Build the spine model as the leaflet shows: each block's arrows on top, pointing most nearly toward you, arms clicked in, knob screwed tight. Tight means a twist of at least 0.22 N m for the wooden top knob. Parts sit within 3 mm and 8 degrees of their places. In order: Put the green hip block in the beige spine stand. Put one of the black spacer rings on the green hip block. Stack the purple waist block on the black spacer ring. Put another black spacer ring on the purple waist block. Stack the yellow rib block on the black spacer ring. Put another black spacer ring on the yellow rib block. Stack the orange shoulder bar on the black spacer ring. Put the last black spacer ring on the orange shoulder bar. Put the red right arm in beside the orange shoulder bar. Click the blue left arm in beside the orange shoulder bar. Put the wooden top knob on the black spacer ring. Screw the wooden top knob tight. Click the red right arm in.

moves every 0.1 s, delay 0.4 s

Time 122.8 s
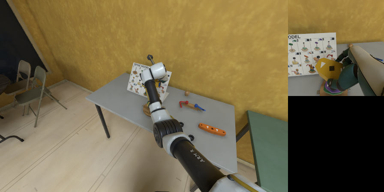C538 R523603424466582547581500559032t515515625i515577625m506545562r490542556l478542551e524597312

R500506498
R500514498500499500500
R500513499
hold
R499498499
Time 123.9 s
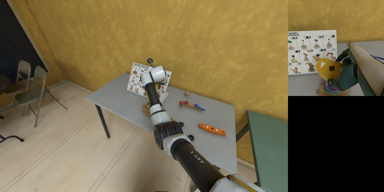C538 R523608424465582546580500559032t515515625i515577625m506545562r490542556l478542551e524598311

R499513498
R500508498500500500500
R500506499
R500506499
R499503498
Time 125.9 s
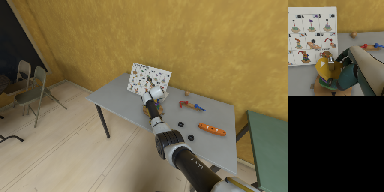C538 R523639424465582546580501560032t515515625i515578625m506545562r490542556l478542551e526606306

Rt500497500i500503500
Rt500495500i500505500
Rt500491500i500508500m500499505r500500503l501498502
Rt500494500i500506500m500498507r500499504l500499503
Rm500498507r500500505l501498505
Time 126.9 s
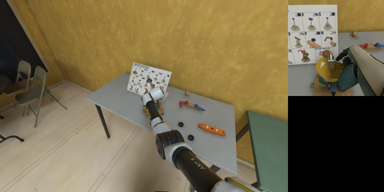C538 R523640424465582545580501560045t515506625i515587625m506543570r490542561l479540555e526606306

R535499456500502500500t500503500i500496500m500500501l500500501
R536507456t500499500i500503500r500500501
R536511456500502500500
R536514456500502500500
R536514456499502499500
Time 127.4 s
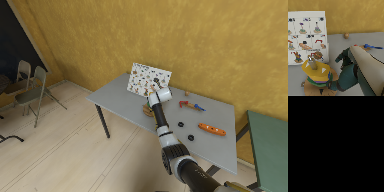C538 R534633410466582546581501559039t515509625i515583626m506543574r490540565l479539559e532617298

R536514456499502499500
R536514456500502500500
R535514457500502500500
R536514457500502500500
R536514457500502500500
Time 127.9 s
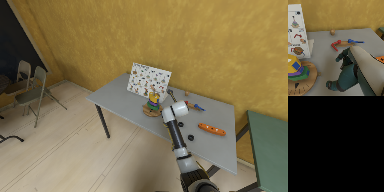C538 R553639388468582547583500556041t515509625i515585626m506543575r490540566l478539559e549631279

R536514457500502500500
R535514457500502500500
R535515457500502500500
R532515461500502500500
R528516466
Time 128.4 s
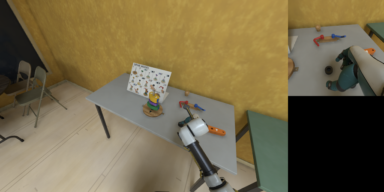C538 R571647367470582549585500553041t515509625i515585626m506543575r490540566l478539559e576631256

R520516476499501500500
R511516488499501500500
R504512497
hold
R499501501
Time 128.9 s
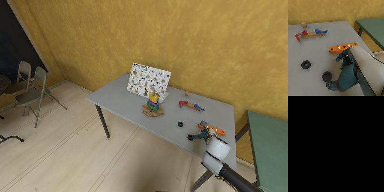C538 R587656348471582550586500550041t515509625i515585626m506543575r490540566l478539559e607608238

hold
hold
hold
hold
R499499501
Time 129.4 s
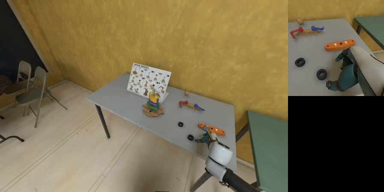C538 R590660346471582550587500550041t515509625i515585626m506543575r490540566l478539559e609606235

R499499502
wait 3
R496507506t500501500i500498500
R493516512t500505500i500494500m500500498r500500499l501500499
R490522516t500500499i500499500m500500499r499500500l501500500
R490523516t500505500i500495500m500500499r500500499l500500499
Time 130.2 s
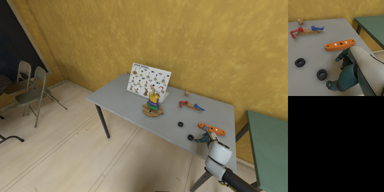C538 R590660346471582550587500549041t515509625i515585626m506543575r490540566l478539559e608606235

R490524516t500501500i500501500m500500501r500500501l500500501
R491523515
R492519513t500499500i500502500
R493515510t500505500i500494500
R496508506t500511500i500488500
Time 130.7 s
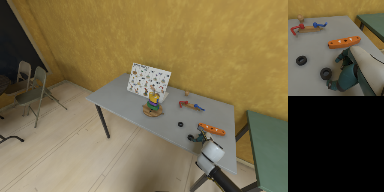C538 R587668352471582550587500550036t515511624i515582626m506543573r490540565l479539559e594621236

R498503502500501499500t500511500i500488500
Rt499502499i500497499
R499500499500501500500t500506499i501493499m500500498r500500498l500500498
Rt499510498i501489498m500500497r500500497l501500497
Ri501491498m500500497r500500497
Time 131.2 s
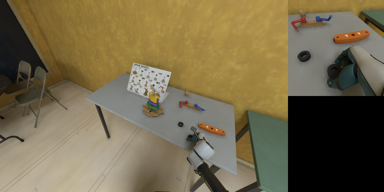C538 R584677357471582550587500550028t516517625i515576626m506543574r490540566l479539560e583629241

Rt500510498i501491498m500500497r500500497l501501497
R500493500t500511498m500500497r500500497
R500481500t500512498i501490498m500500497r500500497l500500498
R495468505500498500500t499508499i500493499m500500497r500500497l500500498
R488461513500495500500t500504499i500496499m500500497l500500498
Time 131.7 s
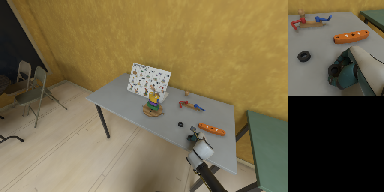C538 R584678357472582550587500549020t516522624i515570625m506543571r490540564l479539557e582629241

R480459522500493500500m500501498r500501498l500501499
R474462529500491499500r500502499
R470466533500490499500m500500501
R468469535500490500500
R468470535500490500500
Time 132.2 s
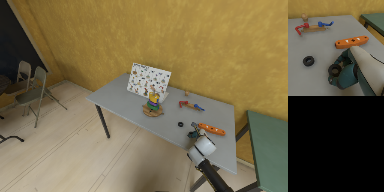C538 R582667359471582549586500551020t515522624i515571625m506544567r490540559l479540554e586627243

R469471535500490500500
R468472535500490500500
R468472535500490500500
R468472535500490500500
R468471535500490500500
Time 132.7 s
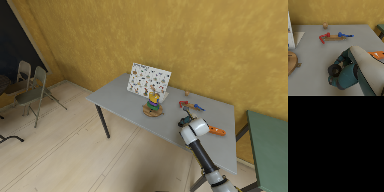C538 R568651375463582544576500564021t515522624i515571625m506544567r490542558l479541553e576630259

R468472535500490500500
R468472535500490499500t501506500r500500501
R468472535500491499500
R467471535501491500500t501507499i501494499m500500499
R468472534501490500500t501508498i501493499r499500499l500500499
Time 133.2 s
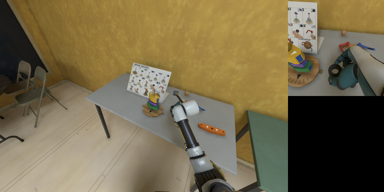C538 R552638393456582536564500577021t515522624i515571625m506544567r490542558l479541553e561628281

R469472534500490500500t501509498i501491499m500501498r499501498l500501498
R470473532500491500500t500510498i501490498m500501498r500501498
R472476529501492500500t500510498i501489498m500501498r500501498
R477482524501494500500m500500498
R482489518500495500500
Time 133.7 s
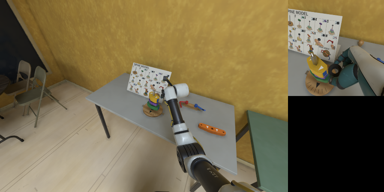C538 R535625411451582528549500587020t516522624i515571625m506544566r490542559l479541553e546616301

R488495511500497500500
hold
Rt500507499i501493499
Rt500504499i500496499m500500501
Rm500500502r500499501l501499501
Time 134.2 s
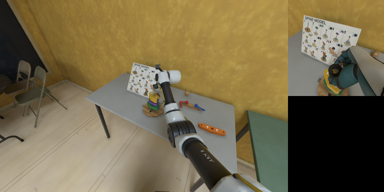C538 R523615425447583520537500593020t516523624i515571625m506545563r490543557l478542551e537598314

Rm500500503r500499502l501499502
hold
R499498498
hold
R499497497
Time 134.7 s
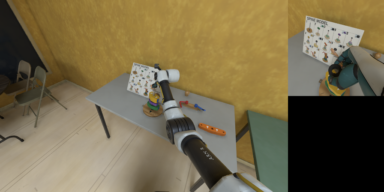C538 R521615426447582520536500593021t516522624i515571625m506545564r490543557l478541552e536596315

hold
hold
hold
R499505499501499499500
R498511499
R498517499
